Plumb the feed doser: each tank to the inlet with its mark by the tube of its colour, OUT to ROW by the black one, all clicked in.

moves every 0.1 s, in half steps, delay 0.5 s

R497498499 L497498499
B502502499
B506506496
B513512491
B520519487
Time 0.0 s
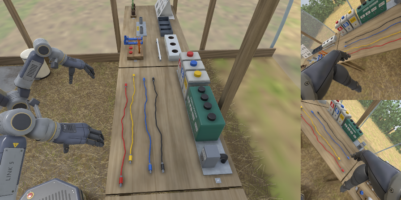C546 R437644335500600500591500542096t515488623i521606624m504606625r487607622l472604602e414629254 L405658441500600500409500458096t515512623i521394624m504394625r487393622l472396602e336662401

B526525483
B532529480
B537533477
B541537474
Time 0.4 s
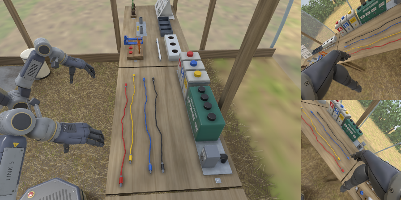C546 R438643336500600501592500540096t515488623i521606624m504606625r487607622l472604602e415629256 L407658442500600500409500460096t515512623i521394624m504394625r487393622l472396602e339661404

R497500499 B544541471
B548543469
B550545468
B551546468
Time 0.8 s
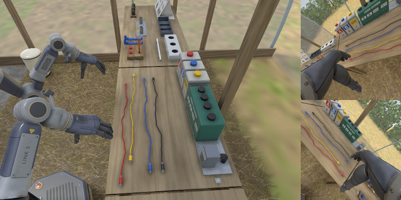C546 R446644346500600500594500535096t515488623i521606624m504606625r487607622l472604602e418628267 L422658454500600500406500465096t515512623i521394624m504394625r487393622l472396602e351661420

B550546467
B550545468
L497498497 B548544469
B546541470
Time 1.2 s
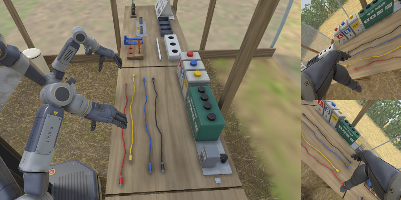C546 R459644359500600500597500526096t515488623i521606624m504606625r487607622l472604602e423629283 L445658469500600500403500474096t515512623i521394624m504394625r487393622l472396602e372661441

B543538472
B539535475
B533531478
B528526482
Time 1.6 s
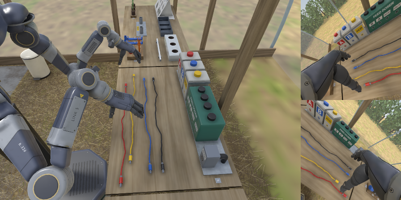C546 R475644372500600500599500516096t515488623i521606624m504606625r487607622l472604602e431629300 L472658483500600500401500484096t515512623i521394624m504394625r487393622l472396602e395662462

B522521486
B516516489
B510509493
hold
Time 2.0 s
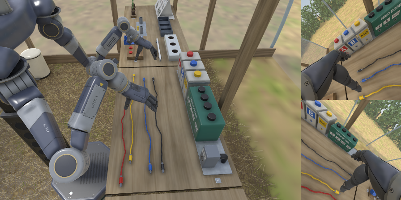C546 R488644381500600500600500508096t515488623i521606624m504606625r487607622l472604602e438629312 L494659492499600500400499492096t515512623i521394624m504394625r487393622l472396602e415662477

hold
hold
hold
hold
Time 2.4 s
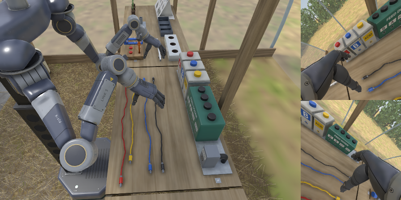C546 R493644385500600500600500505096t515488623i521606624m504606625r487607622l472604602e442629317 L503659495500600500400500495096t515512623i521394624m504394625r487393622l472396602e425662483

hold
R499504503 L499504503
R497512499e500514500 L496512500e500514500
R495524498e502528499 L495524498e503528501
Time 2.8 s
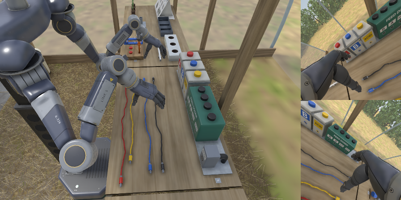C546 R493644384500600500600500505096t515488623i521606624m504606625r487607622l472604602e442629317 L502658494500600500400500495096t515512623i521394624m504394625r487393622l472396602e425662483

R497536499e500538500 L497538499e503538501
R498548501e496546502 L500548500e497542499
R498552501e496548500 L498552501e495544498
R498544501e498544501 L498544501e499542498
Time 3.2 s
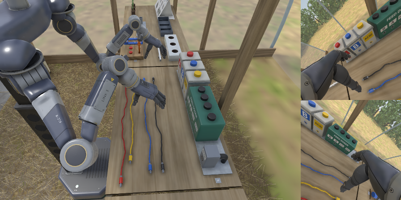C546 R493645384500600500600500505096t515488623i521606624m504606625r487607622l472604602e442630317 L503660495500600500400500495096t515512623i521394624m504394625r487393622l472396602e424663483

R497538499e501540502 L498536501e502540499
R497536499e503540501 L497536499e503538501
R497538499e503540501 L497538499e503540501
R498540501e500542500 L498542501e500542500
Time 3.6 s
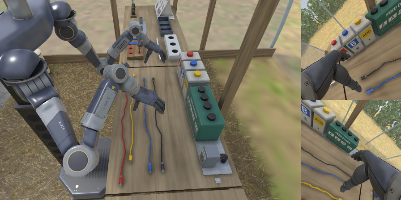C546 R493656384500600500600500505096t515488623i521606624m504606625r487607622l472604602e441640317 L503670494500600500400500495096t515512623i521394624m504394625r487393622l472396602e424672482

R498540501e500540500 L498540501e502540499
R498538501e502538499 L498538501e503540501
R498538501e503540501 L498538501e503540501
R498538501e501540502 L498538501e503540501
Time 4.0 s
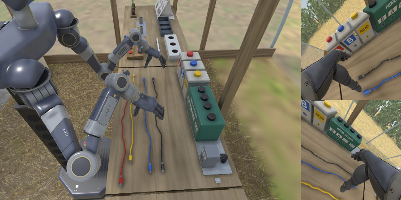C546 R493664384500600500600500505096t515488623i521606624m504606625r487607622l472604602e441649317 L503679494500600500400500495096t515512623i521394624m504394625r487393622l472396602e424681482

R497534499e503538501 L497534499e504538500
R497524499e507530501 L497524499e510534502
R498512501e507516501 L498512501e508520503
hold
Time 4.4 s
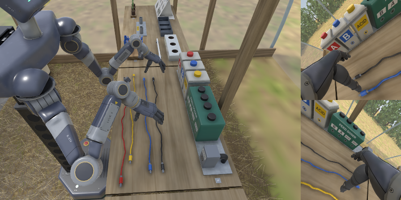C546 R493674384500600500600500505096t515488623i521606624m504606625r487607622l472604602e441658317 L503688494500600500400500495096t515512623i521394624m504394625r487393622l472396602e424690482

hold
hold
hold
hold
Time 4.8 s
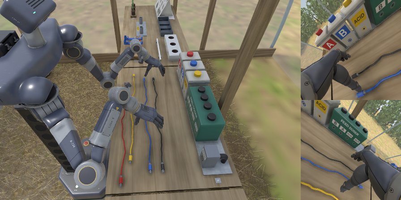C546 R493679384500600500600500505096t515488623i521606624m504606625r487607622l472604602e442664317 L503694494500600500400500495096t515512623i521394624m504394625r487393622l472396602e425697483

Lm500503500
Li498500500m500520498r500513502l500503502
Li496500500m500547483r501546492l502524507
Li495500500m502556459r502561468l506556494
Lm502540454r502550450l507561465
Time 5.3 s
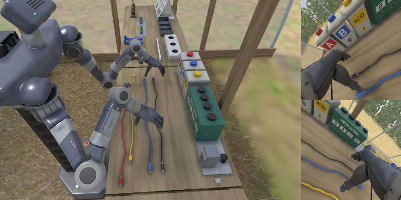C546 R493679384500600500600500505096t515488623i521606624m504606625r487607622l472604602e442664317 L503694494500600500400500495096t515512623i521394624m504394625r487393622l472396602e425697483

Li498500500m502516467r501520456l504538454
Lr501504475l501510464
Lm500500496l500500488
Lr501501496l501500498
Rm500497500 Ll501500498
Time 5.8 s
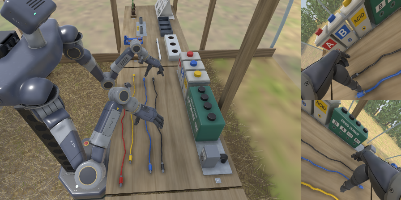C546 R493679384500600500600500505096t515488623i521606624m504606625r487607622l472604602e442664317 L503694494500600500400500495075t515512623i517395624m505449597r488449603l476438605e425697483

Ri498500500m500480498r500487501l500497502 Ll501500498
Ri496500500m501453483r500460494l502476507
Ri495500500m502444459r502439468l506444494 Ll500499499
Rm502460454r503449451l507439465
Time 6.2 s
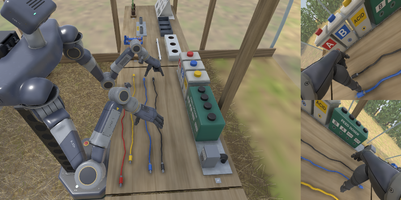C546 R493679384500600500600500505096t515488623i521606624m504606625r487607622l472604602e442664317 L503694494500600500400500495072t515512623i516395624m506456575r490460568l478462562e425697483

Ri498500500m501484467r502475453l504462454
Rm501497486r501495474l501490464
Rr500500490l500500488
Rt500501500i500498500l501501495 Lt500498500i500501500
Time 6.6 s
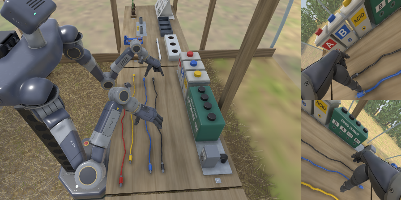C546 R493679384500600500600500505085t515488623i518605624m505571617r487578620l473589608e442664317 L503694494500600500400500495072t515512623i516395624m506456575r490460566l479462561e425697483

R498498486496500500500t500510501i500490501 L490496502504500500500t500490501i500509501
R498496466488500498500t500513501i500488501 L481492502512500502500t500487501i500512501
R500498444480500498500t500515501i500485501 L471490504522498501500t500485501i500516501
R503500425471500497500t500513500i500486500 L463490505529498501500t500487500i500514500
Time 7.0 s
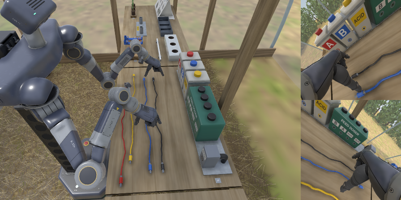C546 R493679384500600500600500505072t515488623i516605624m506544575r490540568l478538563e442664317 L503694494500600500400500495072t515512623i516395624m506456575r490460566l479461560e425697483

R503502420467500499500t500513500i500487500e477472466 L460492504533500501500t500487500i500514500
R501508426465498500500t500513500i500488500e478468468 L462496503534500503500t500486500i500513500
R502514434464498498500t500512500i500489500e480474474 L465500504534498503500t500487500i500511500
R501518441466500497500t500509500i500495500e482482479 L469502504534498503500t500493500m500500499r500500499l500500499
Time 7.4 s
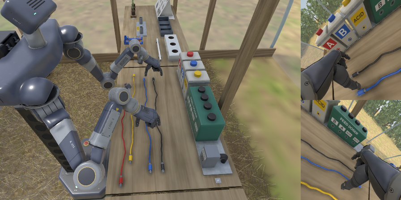C546 R494679379501600494600500505055t515499624i516594625m506544575r490540566l479539560e440662314 L501693495499600506400499495056t515501624i516405625m506456575r490460566l479461560e423698482

R500524450466500497500t500502500i500496500e490484487 L474506505534498503500t500503500i499500500r499500500
R502530458466500497500t500502500 L477510503534498503500t500498500i499502500
R500534465466500497500t500504499i500494499m500500499r500500499l500500499 L480516500534498503500t501489498i501512498r500499500
R499540472464500498500t499500500i499500500r500501500 L485520500534498503500t500499500i500501500m500500501
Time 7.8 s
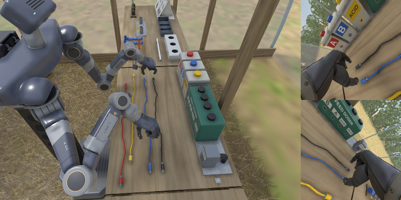C546 R494680361502595469600500506031t515514624i516578625m506544575r490540566l479539560e435656308 L492691497498595531400500494031t515485624i516423625m506456575r490460566l479461560e417700481

R498542481467498499500t500506499i500494499r500500499 L487522501531500502500t499500500i500499500
R500542489471498497500t500500501i500502500r500500501 L491522499529500501500t499503501i499495501
R499536494481500497500i500502500m500500501 L495518498520500500500
R497530499493500499500 L496516500
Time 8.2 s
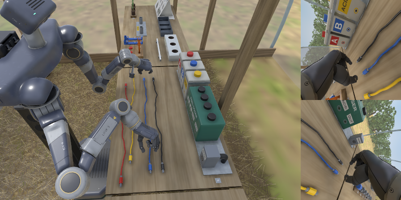C546 R495686349503584446600500506023t515520624i516572625m506543575r490540566l479539560e433654305 L487693498495584554400500492025t515481624i515427625m506456574r490460566l478461559e409703478

R498520501t500499500e503500503 L496510502
R498510501e503498501 L498504501500500500500
hold
L498500501
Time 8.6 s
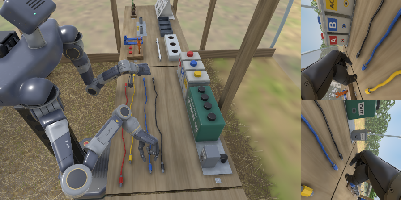C546 R496695344505569428600500507018t515523624i516570625m507543574r490540566l479539559e436654308 L485697499494569572400500492022t515479624i515428625m506456575r490459566l478461559e401705476

hold
hold
hold
hold
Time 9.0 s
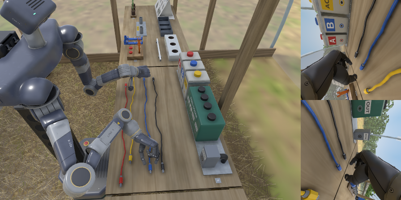C546 R496699344505568427600499507021t515522625i515572625m507543575r490540567l479539559e436655308 L485699499494568573400500492022t515478625i515428625m506456575r490459566l478461559e400705476

R496498502 L496500502
hold
L496498502
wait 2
R498518501t500503500 L499518503t500497500i500502500
R498536501t500506500i500497501 L501538502500502500500t500493500i500505500
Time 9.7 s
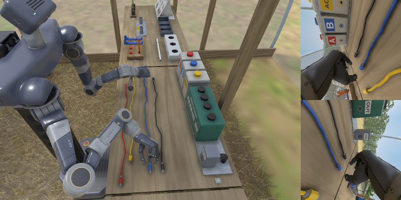C546 R495699344505568427600499507021t515522625i515572625m507543575r490540567l479539559e436655308 L484699499494568573400500492022t515478625i515428625m506456575r490459566l478461559e399705476

R497540499498500501500 L501542502
R498534501t500505500i500496500 L501534502500502500500t500494500i500505500
R499524503t500505500i500493500 L499526503t500495500i500505500
R498514501t500505500i500493500 L498516501t500496500i500505500
R498506501t500504500i500494500 L498506501t500496500i500505500
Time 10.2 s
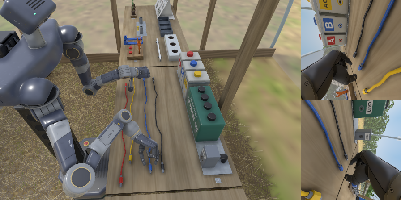C546 R495703344505568427600500507019t515524625i515572625m507543575r490540567l479539559e436657308 L485703499494568573400500492018t515476625i515430625m506456575r490459566l478461559e397705475

Rt500505500i500493500 Lt500495500i500506500
Rt500505500i501493500 L498500501t500495500i500506500
Rt500501500i500497500 Lt500499499i500502499
Rt500507497i501492497m500500499r500500499 Lt500493497i501508497m500500499
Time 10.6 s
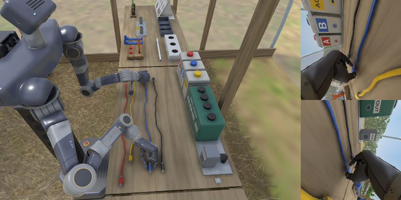C546 R495709344505568427600500507009t515531625i515565626m507543575r490540567l479539559e435659309 L485709499495568573400500493008t515469625i515436626m506456575r490459566l478461559e393705474

Rt501513495i502486494m500500497r500500497l500500497 Lt501486495i502514495m500500497r500500497l501500497
Rt502519493i503483493l501500497 Lt502482494i503517494
Rt502518494m500500497r500500497 Lm500500497r500500497
R498494501m500500497r500500497l501501498 L500496500m500500497r500500497l501500498
